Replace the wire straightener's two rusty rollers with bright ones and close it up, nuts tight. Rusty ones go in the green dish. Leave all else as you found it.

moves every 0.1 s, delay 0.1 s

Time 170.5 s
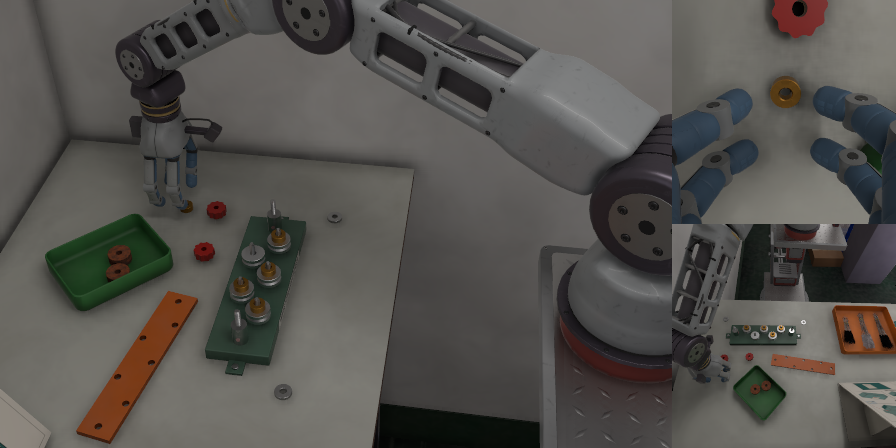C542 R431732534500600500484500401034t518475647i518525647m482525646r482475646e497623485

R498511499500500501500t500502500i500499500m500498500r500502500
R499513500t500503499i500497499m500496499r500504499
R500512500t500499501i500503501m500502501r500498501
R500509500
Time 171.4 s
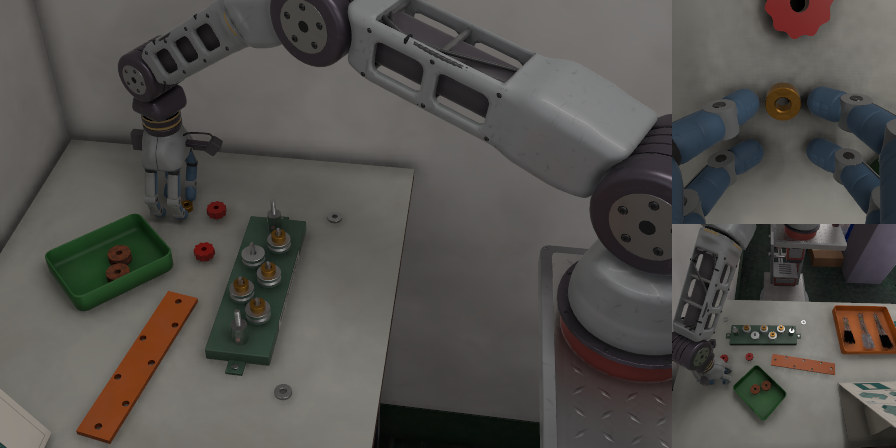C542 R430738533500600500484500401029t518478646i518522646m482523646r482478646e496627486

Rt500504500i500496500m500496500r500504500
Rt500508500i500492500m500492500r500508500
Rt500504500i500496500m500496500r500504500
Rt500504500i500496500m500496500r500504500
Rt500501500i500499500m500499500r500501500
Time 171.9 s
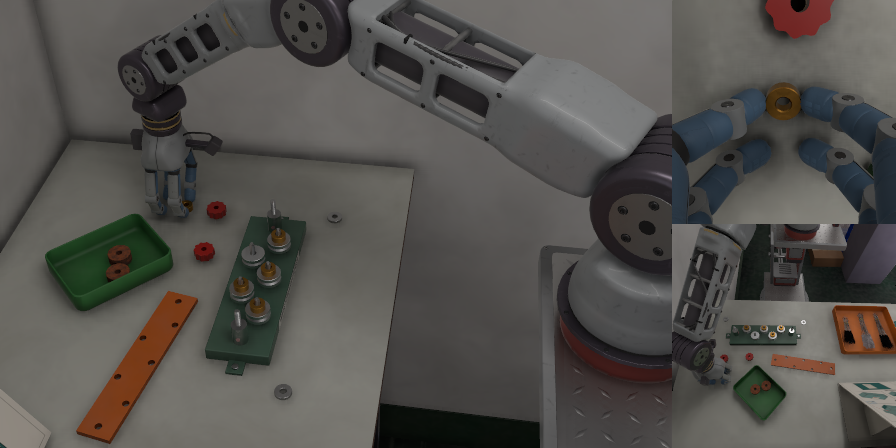C542 R430738533500600500484500401020t518482647i518518647m482516646r482484646e496627486

Rt500505498i500493498m500494498r500506498
Rt500509497i500488496m500489496r500511496
R500500500t500511496i500485494m500487495r500513495
R500496500
R501489499t500511496i500484494m500494498r500506498
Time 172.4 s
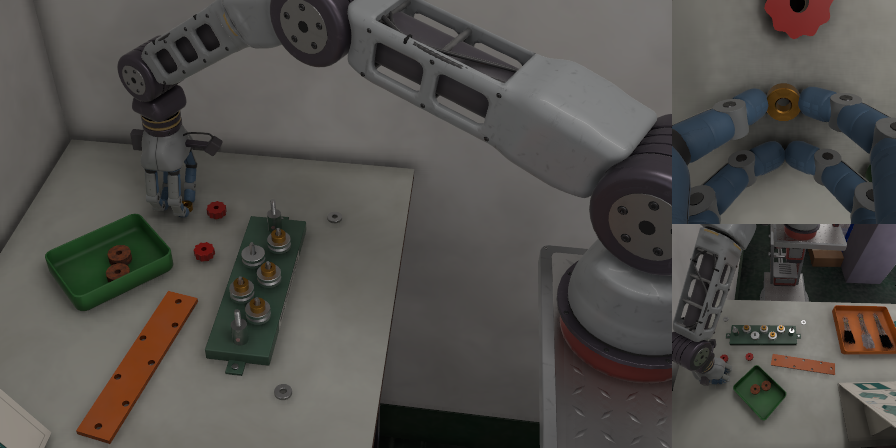C542 R430738533500600500484500401017t518484646i518516646m482507643r482494643e496627486

R505480494t500508497i500489496m500499500r500501500
R511474487t500505499i500493498m500503502r500497502
R520472475
R529474464
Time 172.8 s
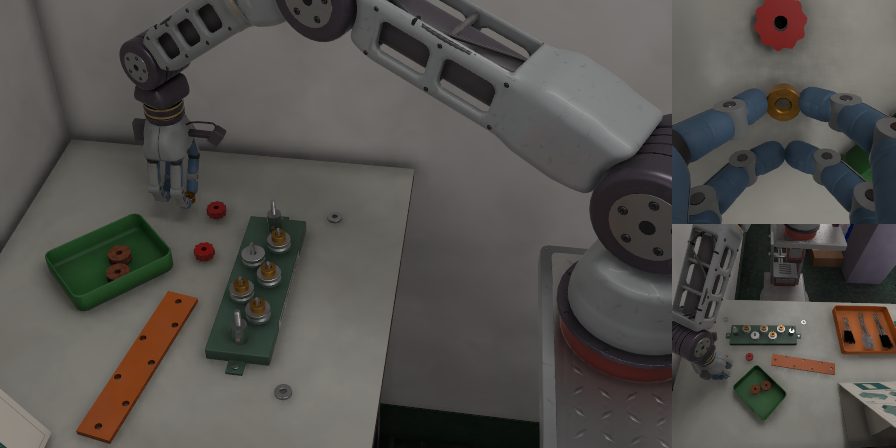C542 R435729528499600500485500401018t518483647i518517646m482508644r482492644e499612483

R534478458500501499500m500501500r500499500
R536484456t500507497i500491497m500499499r500501499
R535489457t500508497i500490497m500497499r500503499
R534493459t500509497i500488496m500496498r500504498
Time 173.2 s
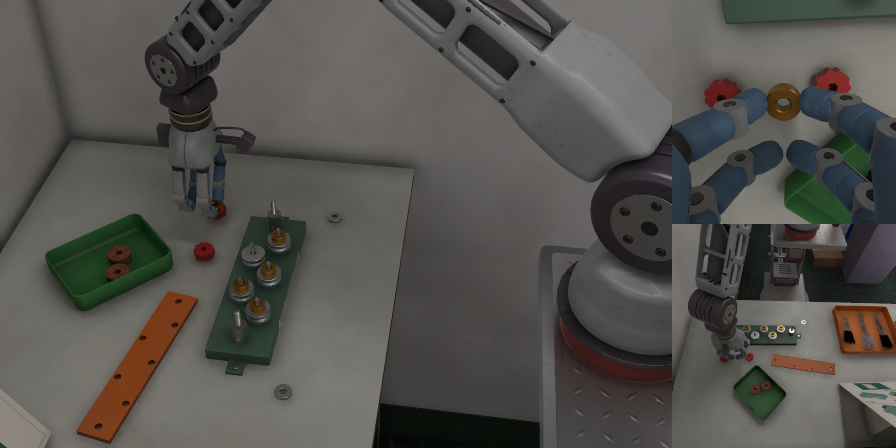C542 R449721510499600500484500401017t518484647i518517646m482508644r482492644e505591474

R529497465t500507497i500489496m500498499r500502499
R523500471t500505499i500492498m500502501r500498501
R516503480t500505498
R511504487
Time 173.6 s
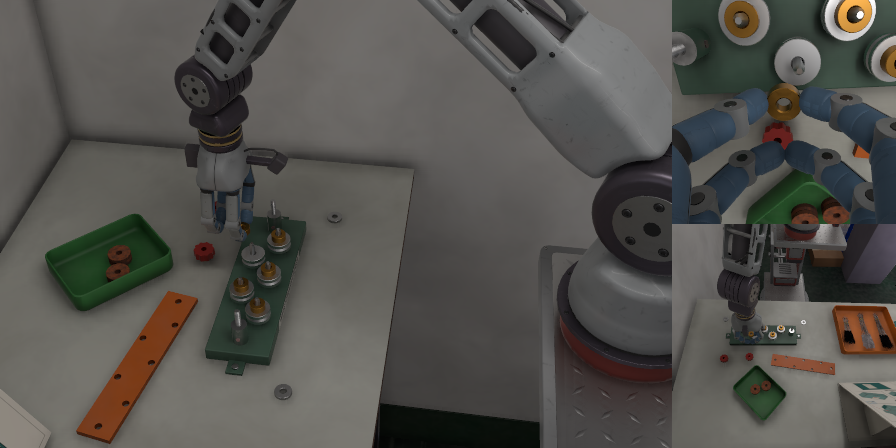C542 R459721498499600500484500401018t518483647i518517647m482508644r482492644e508583469

R506502494
R502500498i500492497
hold
hold
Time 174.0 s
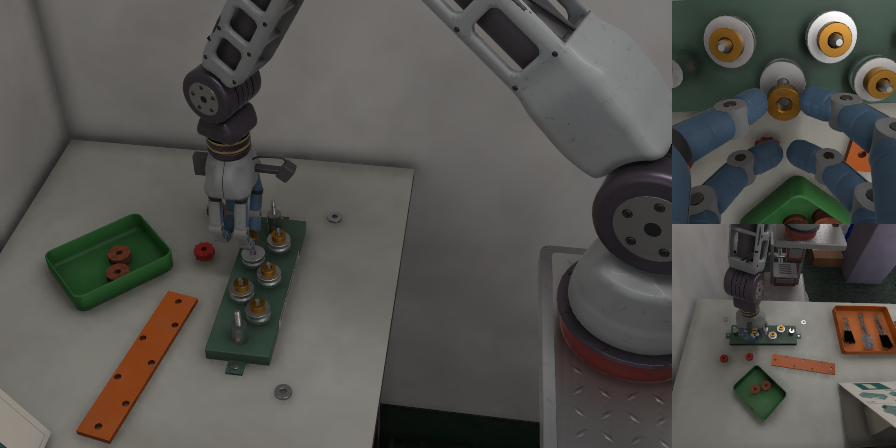C542 R461722496500600500484500401018t518484647i518517647m482509645r482491644e508582468

R500501500
R500502500
R500504501
R500505501
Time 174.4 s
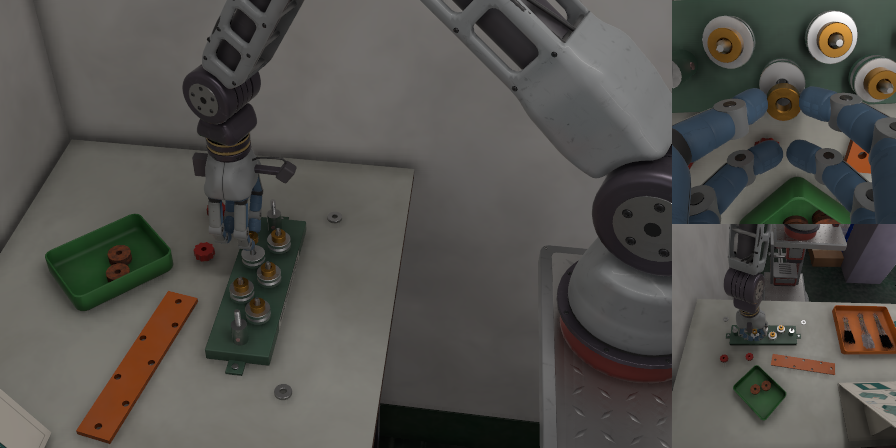C542 R461722496500600500484500401018t518483647i518517647m482509645r482491644e508583468

R500505500
R500504500
R500504500
R500505500
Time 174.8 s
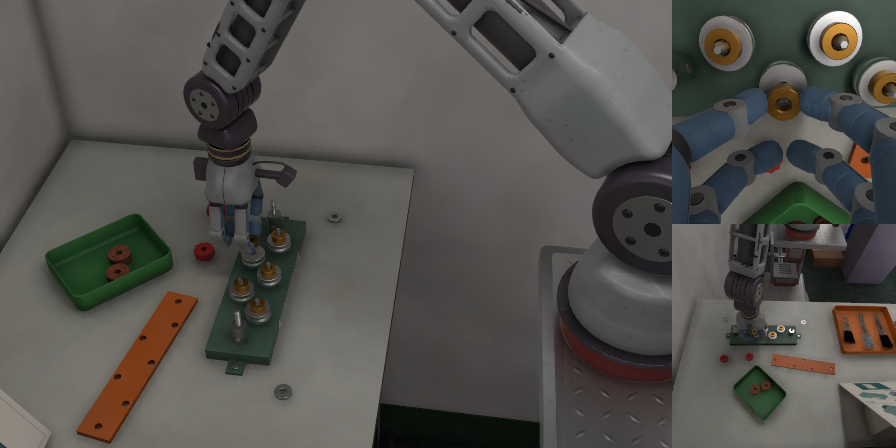C542 R461724496500600500484500401018t518483647i518517647m482509645r482491644e507584469

R500505500
R500505500
R500505500
R500505500
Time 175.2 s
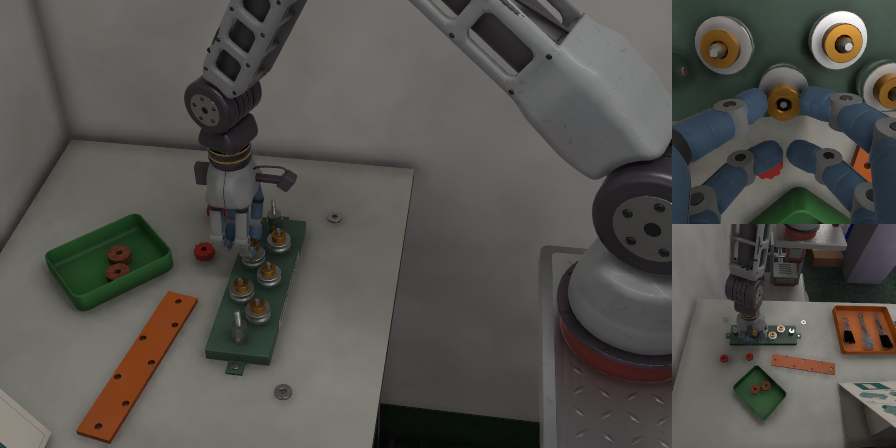C542 R461727496500600500484500401018t518483647i518517647m482509645r482491644e506585469

R500505500
R500504500
R500503500
R500502500
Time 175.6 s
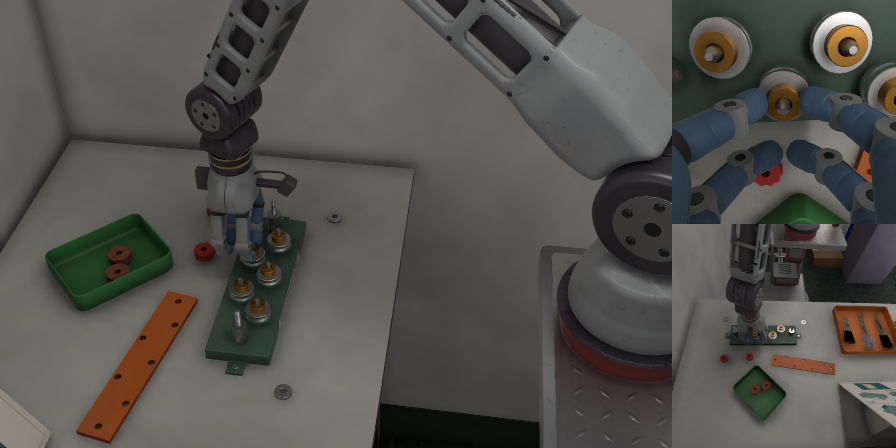C542 R461728496500600500484500401018t518483647i518517647m482509645r482491644e505587470

R500502500
hold
Rt500506498i500491497m500499499r500501499
Rt500507498i500489497m500497499r500503499
Rt500508497i500488496m500496498r500504498
Rt500504498i500494498m500499499r500501499
Rt500499500i500500501m500501501r500499501
R500500500i500501500m500502501r500498501
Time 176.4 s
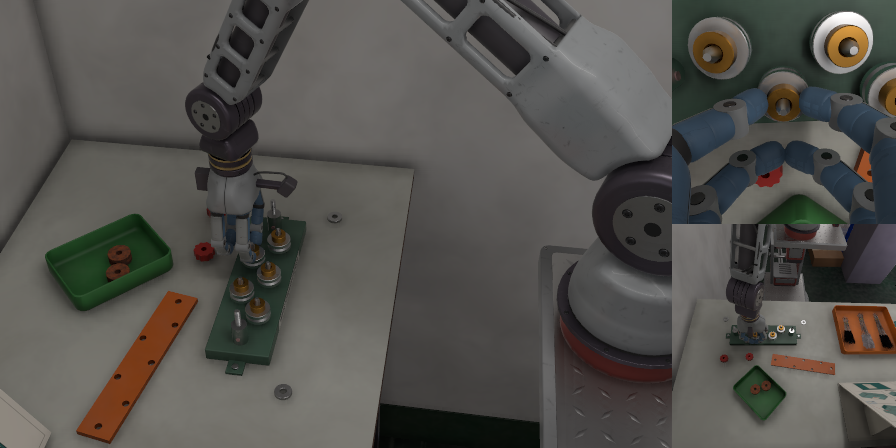C542 R461729496500600500484500401018t518483647i518517646m482508644r482493644e505587470

Rt500499500m500503501r500497501
R500495500i500501500
R500484500t500499500i500502500m500503500r500497500
R497478496500504500500t500496500i500505500m500506500r500494500
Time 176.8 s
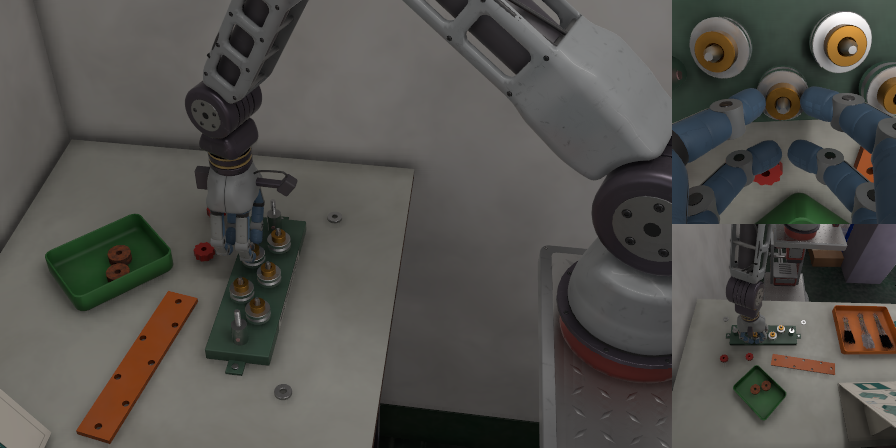C542 R461726496500600500484500401021t518482647i518518647m482510645r482490644e506585469

R491480488500511500500t500492500i500508500m500513501r500487501
R483489477500522499500t500490500i500511500m500516502r500484502
R476496467500534499500t500489500i500512500m500517502r500483502
R471503459500543499500t500489500i500512500m500515501r500485501
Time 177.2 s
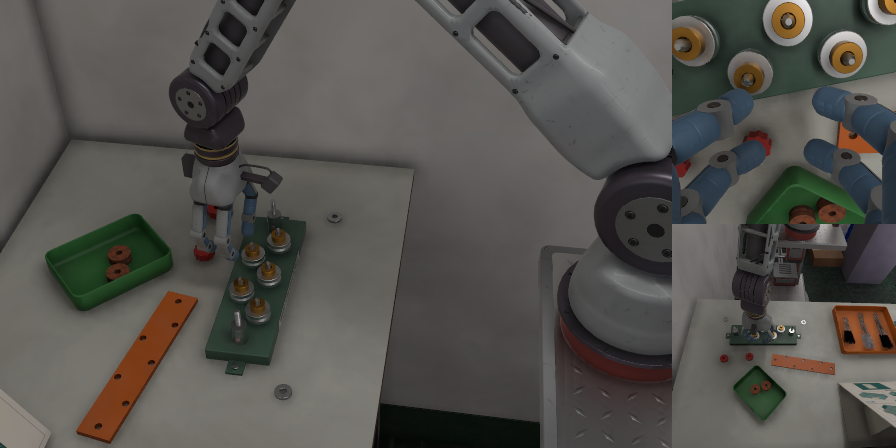C542 R454720488500600500456500410042t518471647i518529647m482526646r482475646e505582462

R469507456500549500500t500490500i500511500m500513501r500487501
R469511456500552500500t500494500i500506500m500508500
R469513457500554500500r500495500
R471514459500551500500m500502500
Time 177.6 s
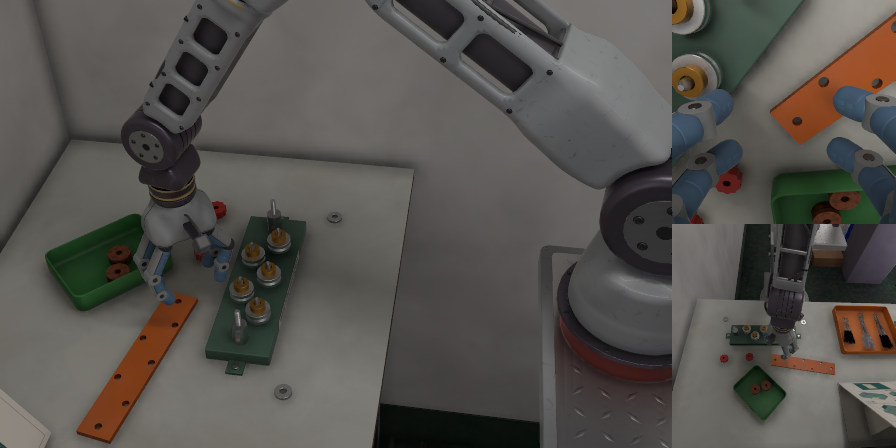C542 R442724470500600500407500462061t518462647i518538647m482537647r482462647e497587452

R472514462500546500500
R476514467500538500500
R480514473500530500500
R485511480500521500500
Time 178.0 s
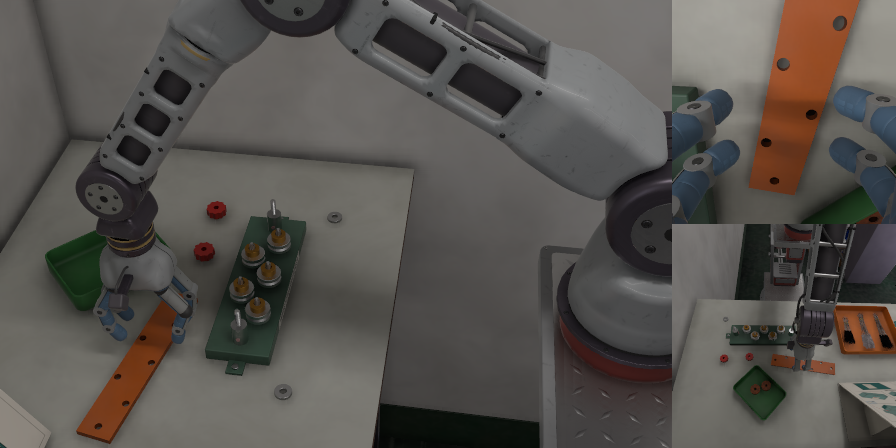C542 R432730455501600500401500517061t518462647i518538647m482538647r482461647e490594443

R490509486500513500500
R495505491500507501500
R497502496500503501500
hold
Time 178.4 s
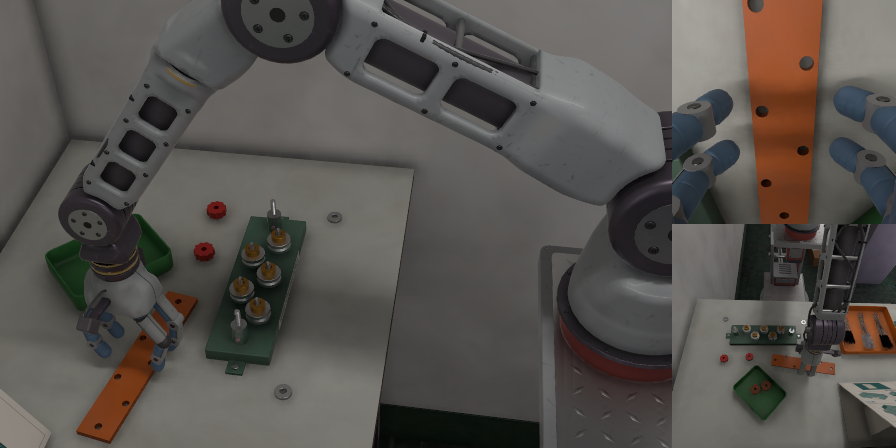C542 R429733451500600500405500530061t518462647i518538647m482538647r482461647e488597441

hold
hold
R502503500
R502507500
R502511500
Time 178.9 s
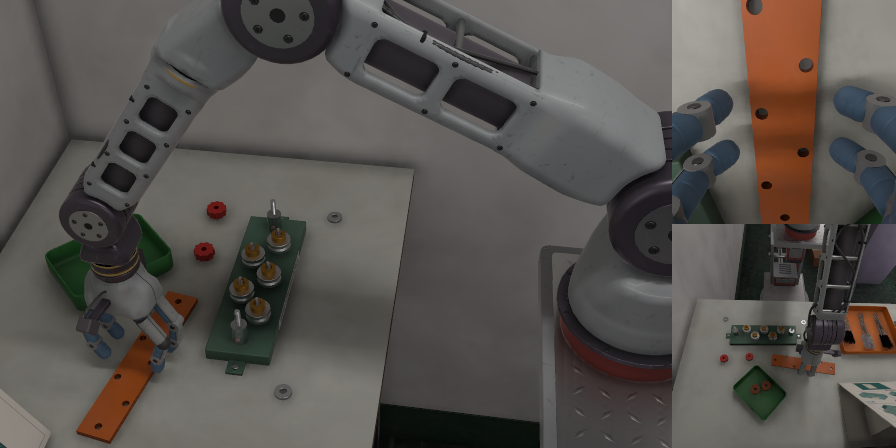C542 R429734451500600500405500530061t518462647i518538647m482538647r482461647e488598441

R500512500
R500511500
R500509500
hold
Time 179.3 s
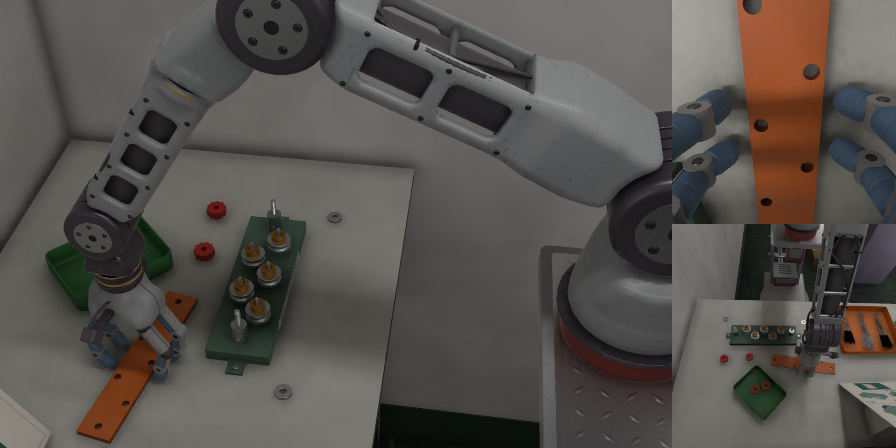C542 R429738451500600500405500530061t518462647i518538647m482538647r482461647e486601441

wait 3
Rt500502500i500498500m500498500r500502500
Rt500505500i500495500m500495500r500505500
Rt500509500i500491500m500491500r500509500
Rt500511500i500489500m500488500r500511500
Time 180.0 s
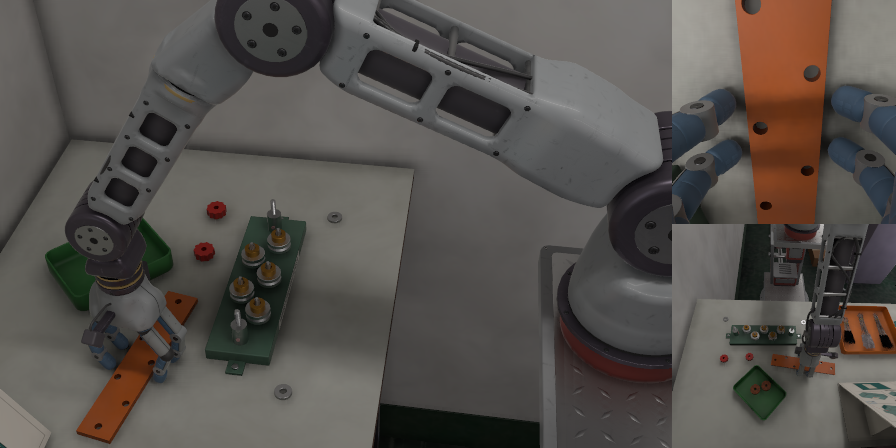C542 R429738451500600500405500530052t518466647i518534647m482535647r482465647e486601441

Rt500511500i500488500m500488500r500512500
Rt500502500i500498500m500495500r500504500
Rt500514495i500479494m500481494r500519494
Rt500527488i500461482m500462483r500537483
Rt500536482i500450472m500451473r500549473
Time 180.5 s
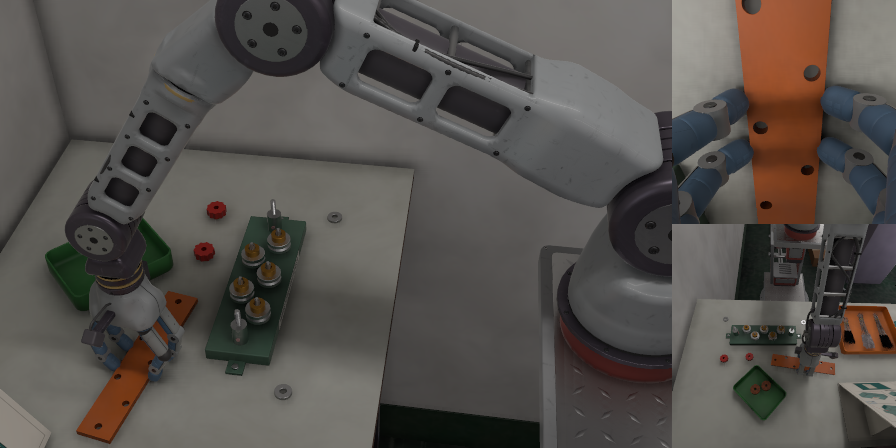C542 R429738451500600500405500530041t518473646i518530647m482529646r482472646e486601441

Rr500547474
Rt500530486i500456476m500456476
Rt500531485i500455475m500456475r500546474
Rm500455475
hold
R501501500
R501497500
R500494500
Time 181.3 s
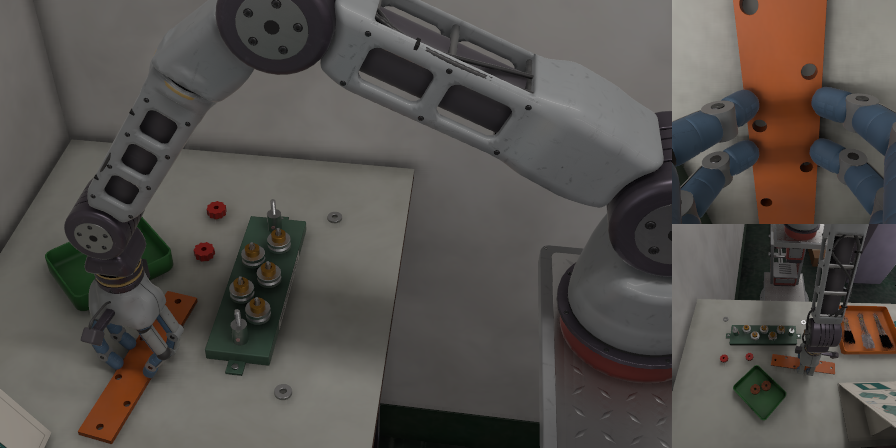C542 R429737451500600500405500530031t518478645i518525646m482525646r482475645e487600441

R500490501
R503482503
R508475507500499500500
R514472513500498500500
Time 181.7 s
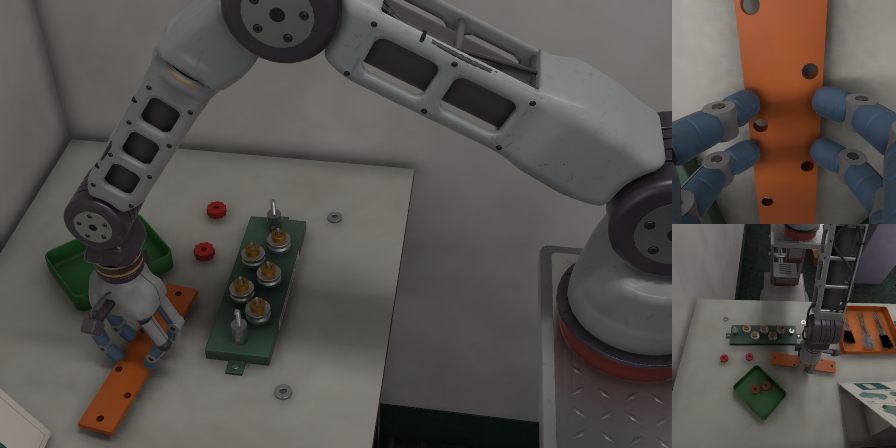C542 R431731452500600500404500529031t518478645i518525646m482525646r482475646e490595441

R520473519500497500500
R525475522499496500500
R527478524500496500500
R528482525500496499500
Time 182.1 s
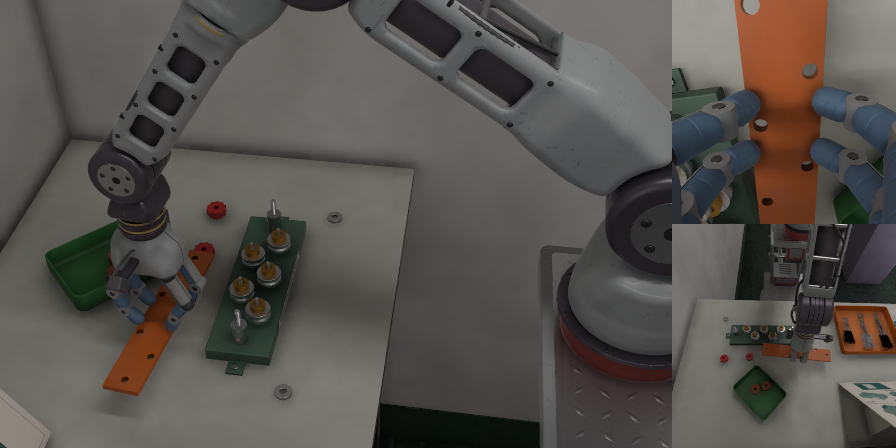C542 R440721461499600500403499525031t518478645i518525646m482525646r482476646e498584446

R528484525500496499500
R529487526500496500500
R530489526500496500500
R530492527500496500500
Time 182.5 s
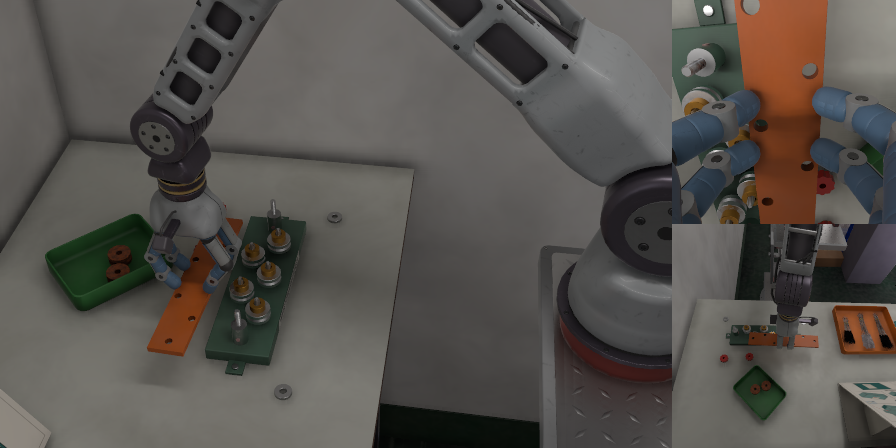C542 R452715472500600500402500519031t518478645i518525646m482525646r482476646e505577453

R530495527500496499500
R529499526500497499500
R526502523500497500500
R519505517
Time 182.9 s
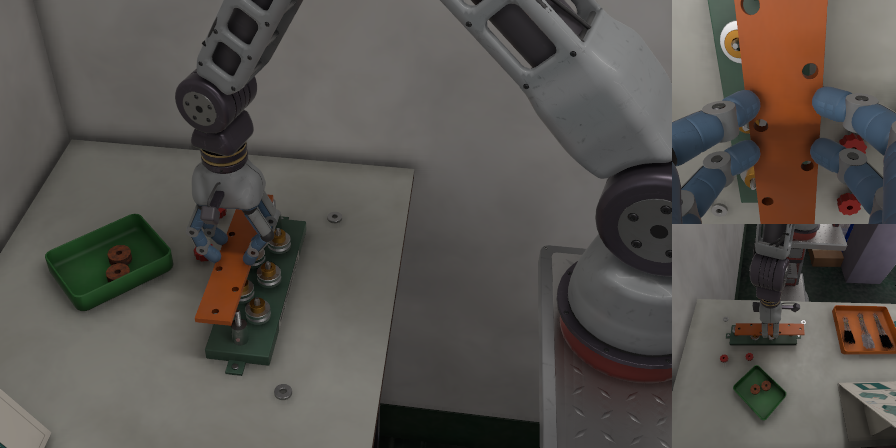C542 R464715483500600499401500514031t518478645i518525646m482525646r482476645e511574459

R513506511
R506504506
hold
hold
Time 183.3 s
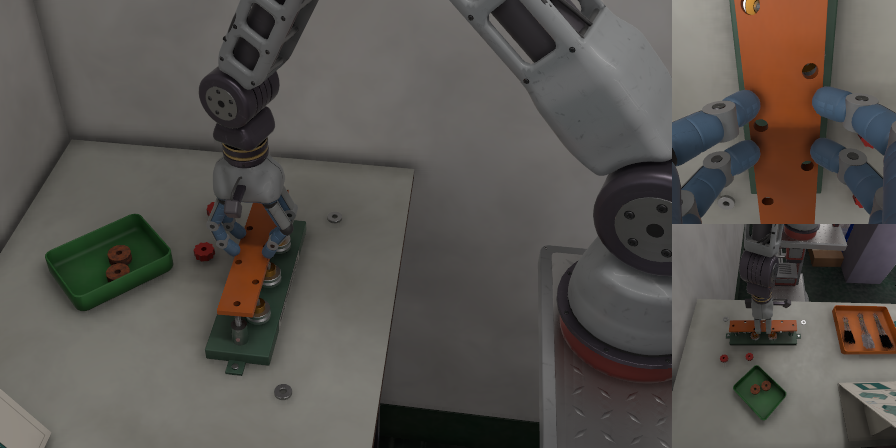C542 R468716486500600499401500513031t518478645i518525646m482525646r482476645e512574462

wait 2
R499500500
R499502500501500500500
R500504500
R500504500
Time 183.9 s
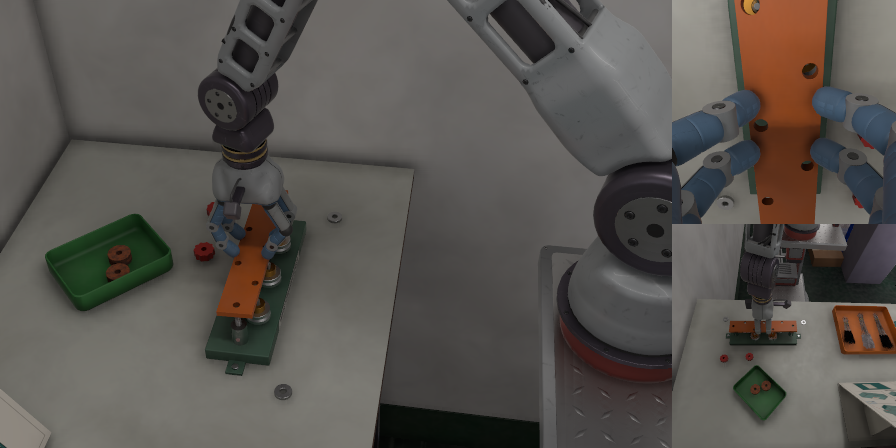C542 R467718486500600500401500513031t518478645i518525646m482525646r482476645e512575462

R500504500
R500505500
R500505500
R500504500
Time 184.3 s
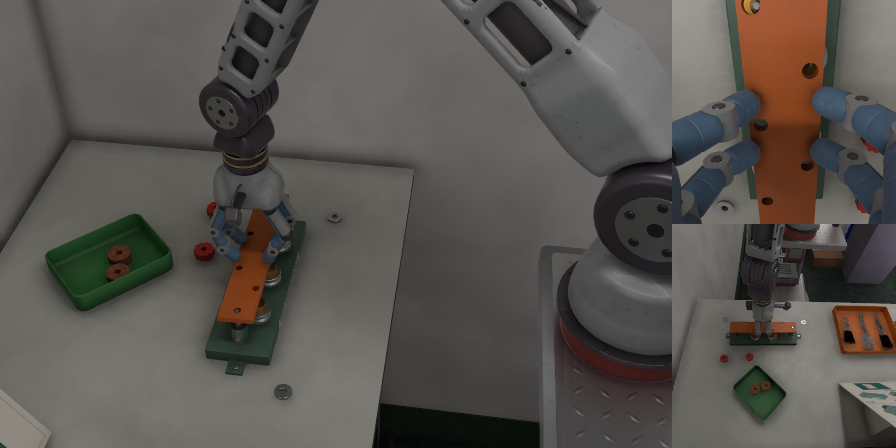C542 R467720486500600500401500513031t518478645i518525646m482525646r482475645e510576462

R499504500
R500505500
R500505500
R500505500
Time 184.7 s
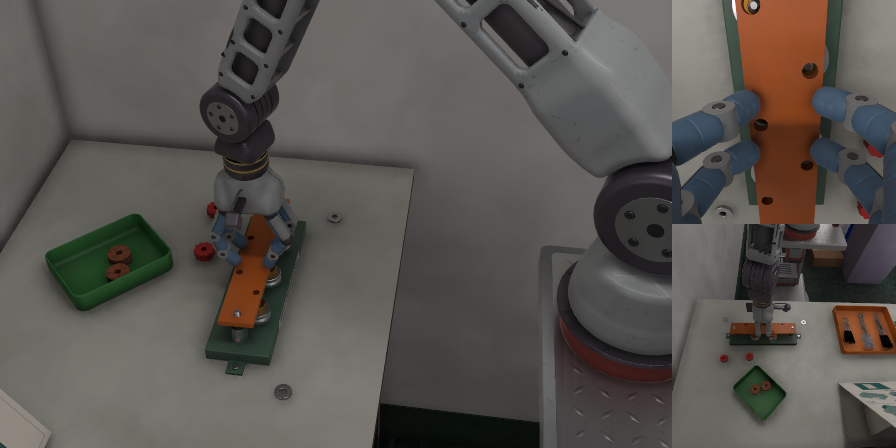C542 R467722486500600500401500513031t518478645i518525646m482525646r482475646e509577463

R500505500
R499504500
R499503500
R500503500
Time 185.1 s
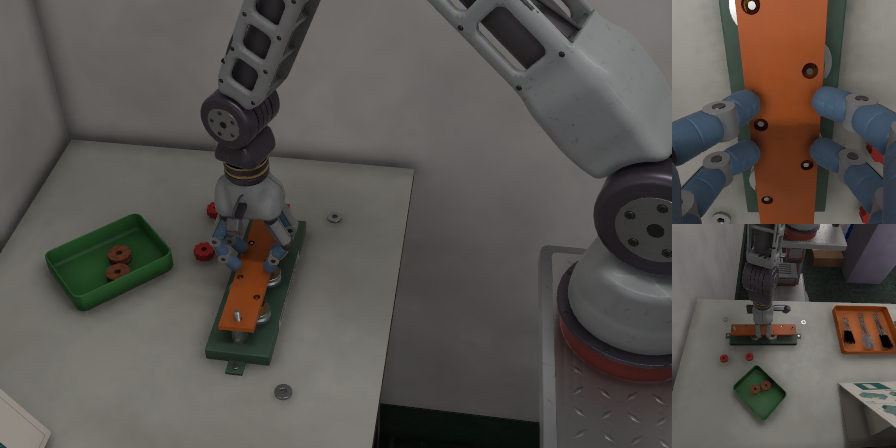C542 R467724486500600500401500514031t518478645i518525646m482525646r482475646e508579464

R500503500
R500503500
hold
hold
R500500500
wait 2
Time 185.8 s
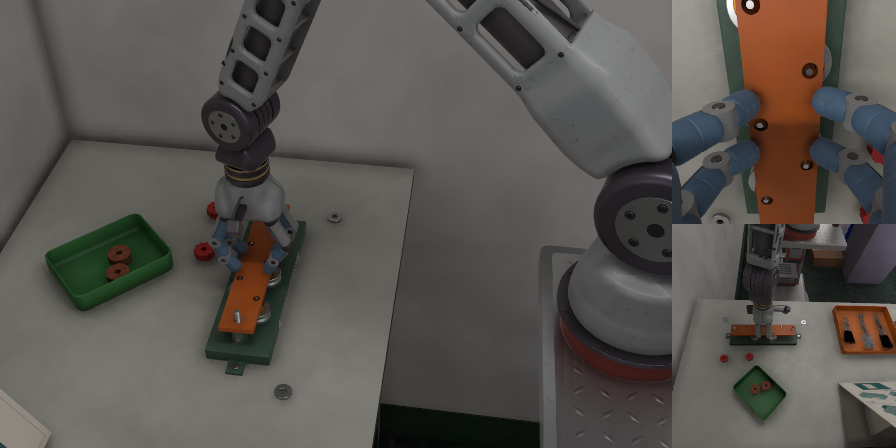C542 R467724486500600501401500514031t518478645i518525646m482525646r482475646e508579464

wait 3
Rt500527487i500458477m500458477r500541478
R500499500499500499500t500511496i500477491m500477491r500523492
Rt500492501i500502499m500502499r500498500
Rt500485502i500512500m500512500r500488501
Rt500482502i500514501m500514501r500486501
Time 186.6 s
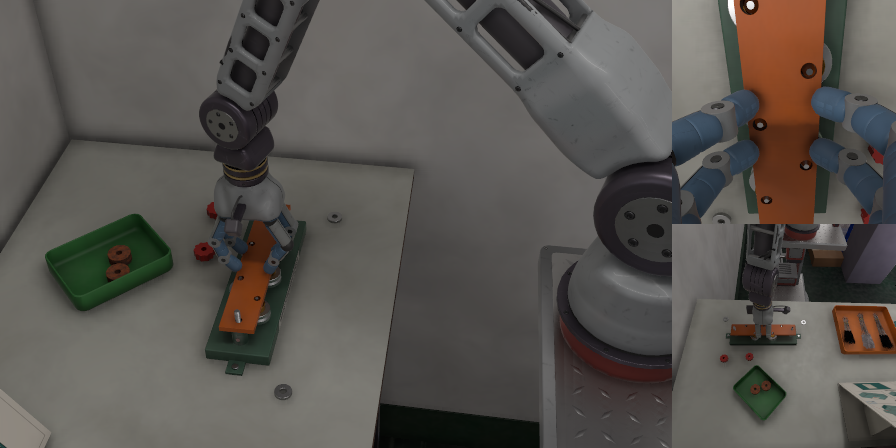C542 R467724486501600500401501514032t518476645i518525645m482525645r482474646e508579464

Rt500490501r500488501
Ri500505500m500505500r500495500
R500499500t500501500i500501500m500501500r500499500
R500492500i500499500m500499500r500501500
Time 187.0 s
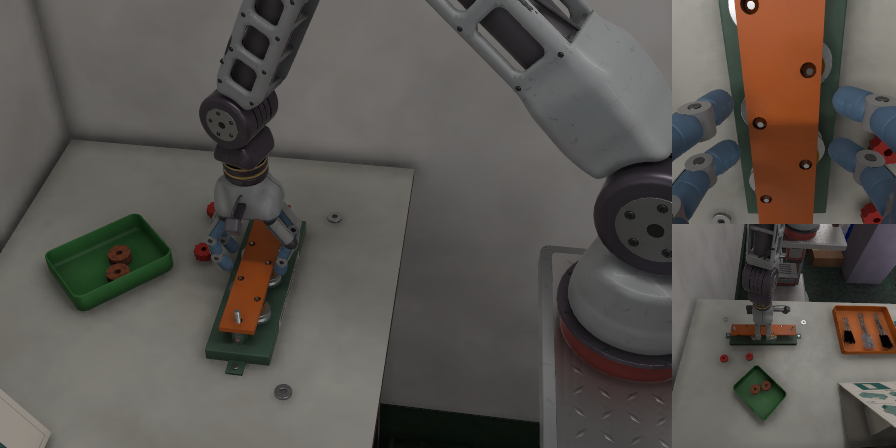C542 R467724486501600500401501514059t518462647i518538647m482538647r482462647e508579464

R500485500
R500482500
R500485500
R500491500
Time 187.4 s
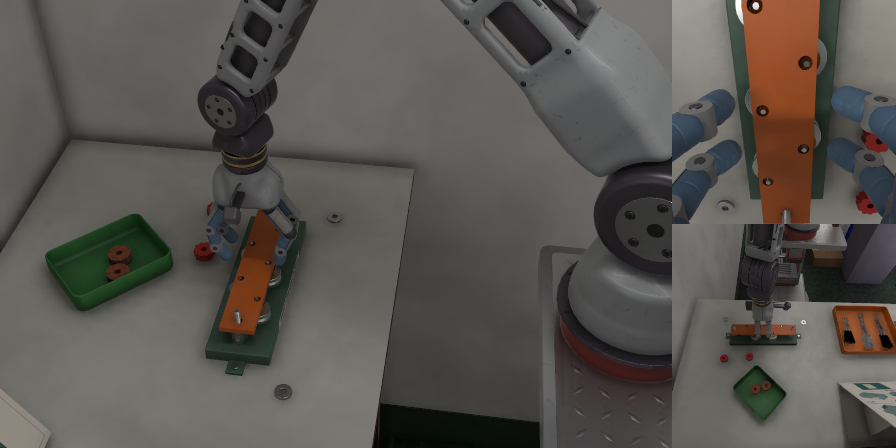C542 R467718486501600500401501514058t518463647i518537647m482537647r482463647e511576462

hold
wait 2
Rt500498501i500502501m500502501r500498501
Rt500489502i500511502m500511502r500489502
Rt500478503i500524502m500524502r500476502
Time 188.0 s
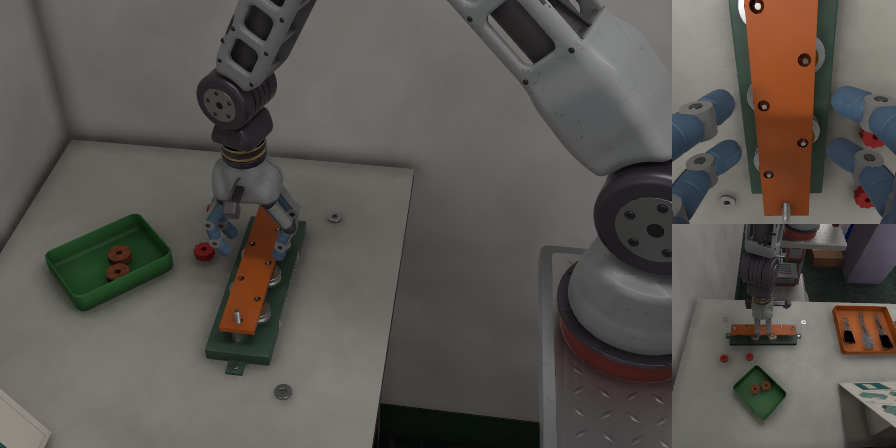C542 R467717486501600500401501514061t518462647i518538647m482538647r482462647e512574462

Rt500472501i500531500m500531500r500469500
Rt500476499i500527498m500527498r500474498
Rt500483497r500485497
hold
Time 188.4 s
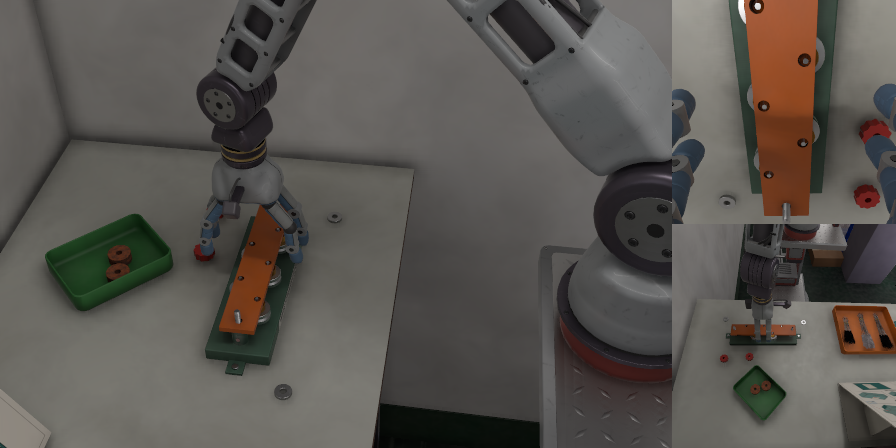C542 R467717486501600500401501514124t518431649i518571648m482571648r482430648e512574462

hold
Rt500500499
R503498504t500505500i500497500m500497500r500503500
R507494512t500508500i500493500m500493500r500507500
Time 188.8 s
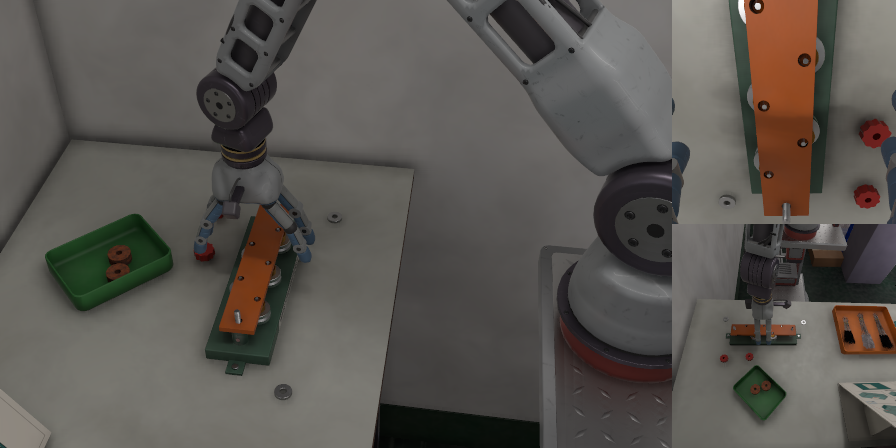C542 R467717486501600500401501514126t518426647i518574647m482574647r482426647e512574462

R512491519t500510500i500490500m500490500r500510500
R514491522t500510500i500490499m500490499r500510500
R515492524t500509500i500490499m500490499r500510500
R516493524i500490499m500490499r500510499
